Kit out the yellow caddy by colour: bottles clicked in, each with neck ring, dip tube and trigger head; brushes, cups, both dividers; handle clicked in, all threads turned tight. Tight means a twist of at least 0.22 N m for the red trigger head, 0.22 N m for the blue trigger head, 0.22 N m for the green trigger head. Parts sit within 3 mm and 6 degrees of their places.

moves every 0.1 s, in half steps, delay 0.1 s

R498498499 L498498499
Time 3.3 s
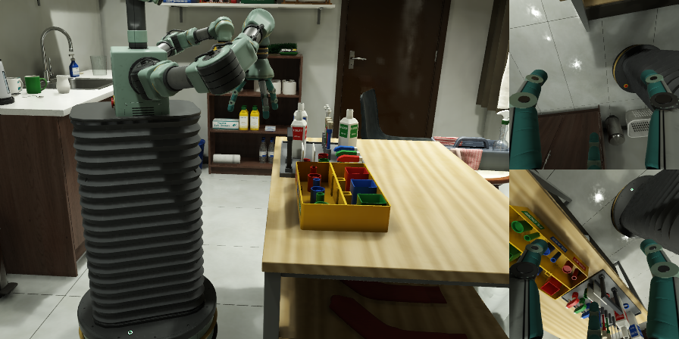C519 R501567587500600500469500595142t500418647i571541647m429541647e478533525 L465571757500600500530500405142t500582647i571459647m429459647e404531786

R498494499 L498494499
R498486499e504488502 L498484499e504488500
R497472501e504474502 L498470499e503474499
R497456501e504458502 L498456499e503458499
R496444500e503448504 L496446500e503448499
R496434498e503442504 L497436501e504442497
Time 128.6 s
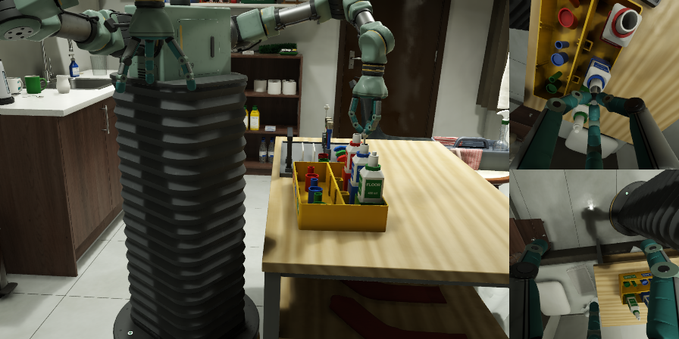C519 R446537493500600500565500576142t500418647i571541647m429541647e381501480 L579578567495600494563507577009t500512646i511494647m489494647e568488634

R498538504e505544498 L498538504e499546497
R498526504e507536499 L498526504e498540499
hold
hold
R500494504
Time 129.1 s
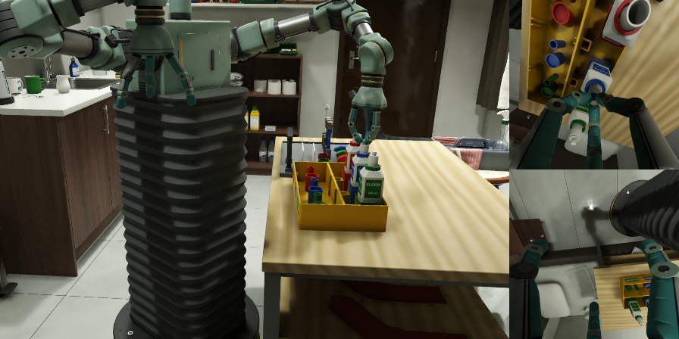C519 R446544492500600500565500576142t500418647i571541647m429541647e381509480 L579584567496600494564507577009t500512646i511493647m488493647e568497634

hold
hold
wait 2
L499498502
L499496502t500498499i495503497m506503497
Lt500503500i501500499m500500499
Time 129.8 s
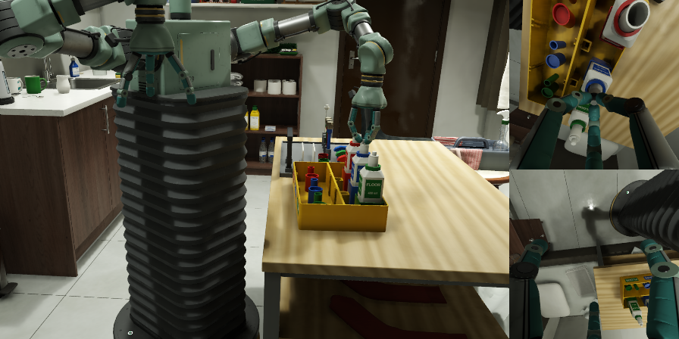C519 R446543493500600500565500576142t500418647i571541647m429541647e382509480 L579584567495600494563507577009t500512646i511494646m488493647e568497634

L499494502t500507501i505497500m496498500
L498494504i506496501m495497500
L498490504t500504501i505497501
L498478504
L501466503
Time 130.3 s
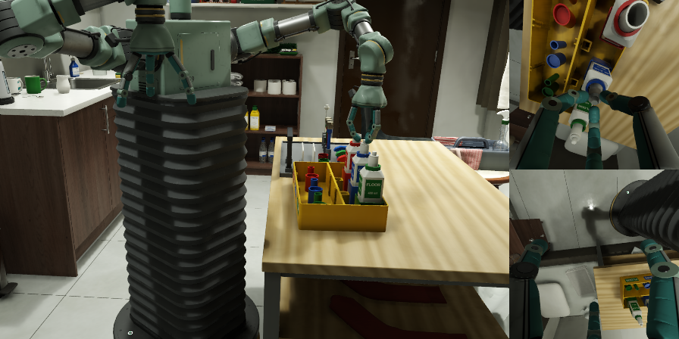C519 R446543493500600500565500576142t500418647i571541647m429541647e382509480 L579583567495600494563507577021t500518647i516491647m484491647e567496634

L501454503
L499450502
L498454504
L498462504
L498478504
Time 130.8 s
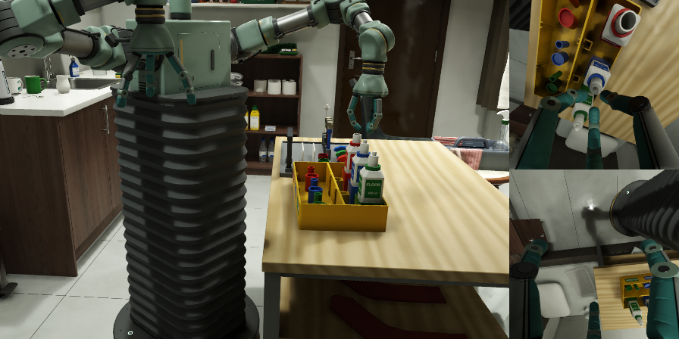C519 R446543493500600500565500576142t500418647i571541647m429541647e382509480 L579575567495600494563507577022t500519647i517490647m483490647e566491636

hold
hold
hold
hold
hold
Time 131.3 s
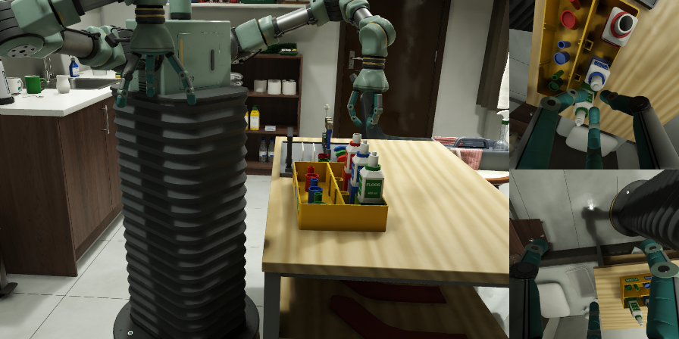C519 R446543493500600500565500576142t500418647i571541647m429541647e382509480 L579572567495600494563507577022t500519647i517490647m483490647e565490636

R500490504e505492498 L498490504e502500496
R500474504e505478498 L500474504e502484496
R501454503e505460498 L501454503e502464496
R499438502e505444498 L501438503e500448496
R498432504e505438498 L499432502e498440495
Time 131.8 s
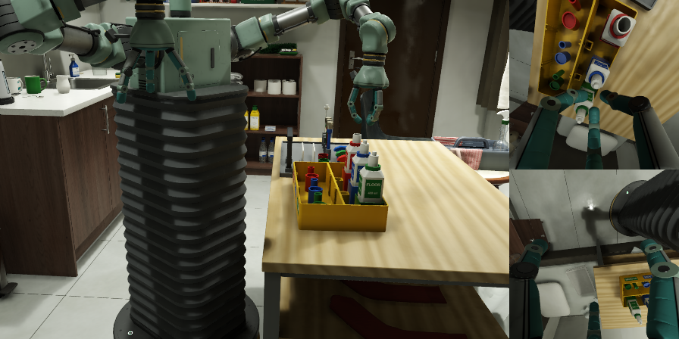C519 R446540493500600500565500576142t500418647i571541647m429541647e382506480 L579569567495600494563507577022t500519647i517490647m483490647e565487636

R498436504e505440498 L498436504e498444495
R498446504e505446498 L498446504e501450494
R501458503e504452497 L498456504e504458493
R501472503e504466497 L499472502e504470493
hold
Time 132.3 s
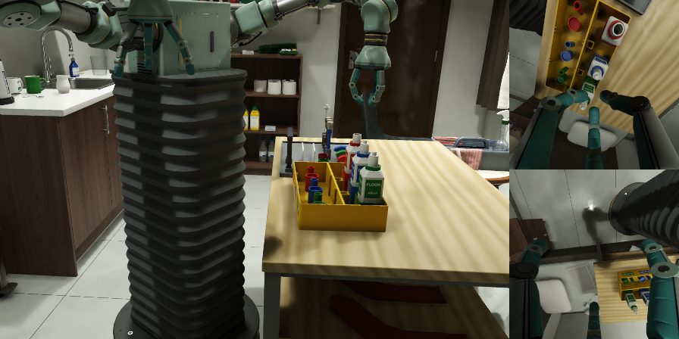C519 R446527493500600500565500576142t500418647i571541647m429541647e382494480 L579556567495600494563507577022t500519647i517490647m483490647e565475636

hold
hold
hold
hold
hold
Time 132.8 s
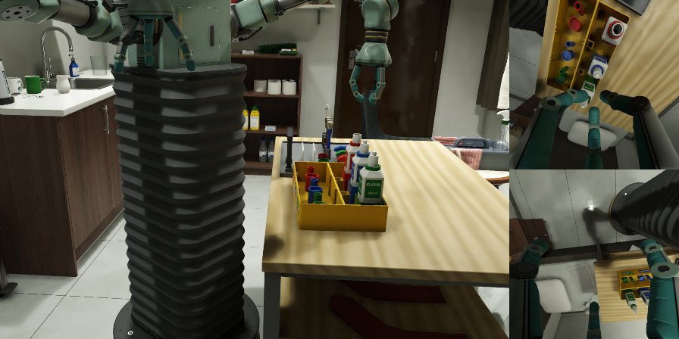C519 R446526493500600500565500576142t500418647i571541647m429541647e382492480 L579555567495600494563507577022t500519647i517490647m483490647e565473636

L500496504
L502496508
L506494515501498498500
L513492523
L518488530504498497500e494486506
L524484540505498498500e493482508
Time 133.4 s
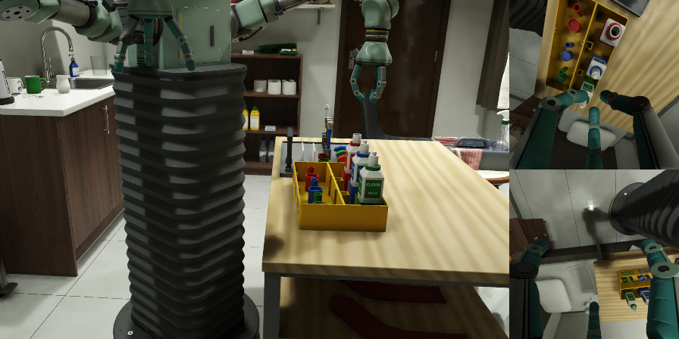C519 R446526493500600500565500576142t500418647i571541647m429541647e382492480 L580554569496600495563507577022t500519647i517490647m483490647e565472637

L529480548506498497500e490476510
L533478557506498497500e490474518
L537474566506498497500e488472523
L540470577509496496500e486468526
L542466586508494498500e484466530
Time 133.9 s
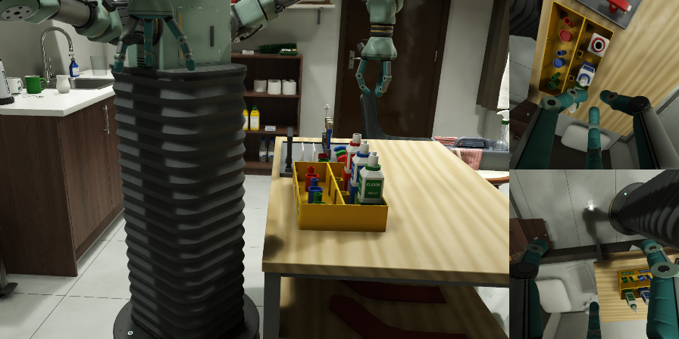C519 R446526493500600500565500576142t500418647i571541647m429541647e382492480 L587550579498600499562502578022t500519647i517490647m483490647e563466642

L544464595508494498500e481464535
L542460603508492498500e481464540
L542456612508492498500e476462544
L540452620507490499500e473462549
L537450629504490500500e470462554
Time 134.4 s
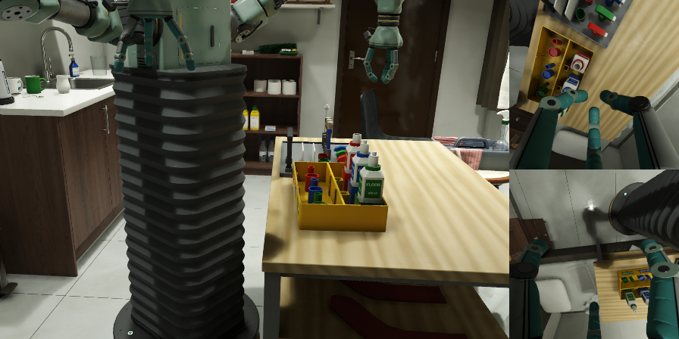C519 R446526493500600500565500576142t500418647i571541647m429541647e382492480 L596543599500600505558496581022t500519647i517490647m483490647e559458652

L532446638503488499500e465462561
L527442647502488496500e458462568
L522438656502488496500e455464574
L516436663503488495500e451468578
L508438666503490495500e446472582
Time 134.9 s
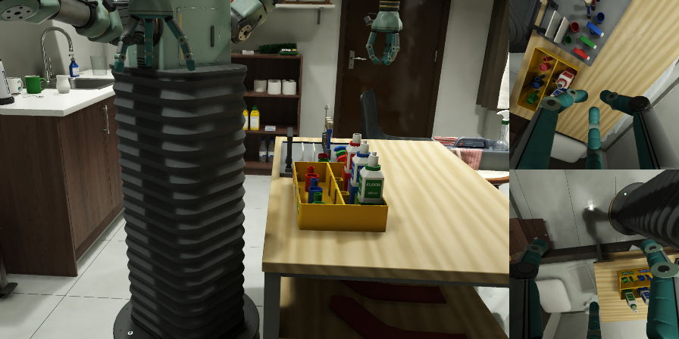C519 R446526493500600500565500576142t500418647i571541647m429541647e382492480 L603532629500600506551494586022t500519647i517490647m483490647e550450667

L499444668502490492500e442480585
L489452667502492492500
L481460665503492495500
L474468661503492495500
L468480655e442512585
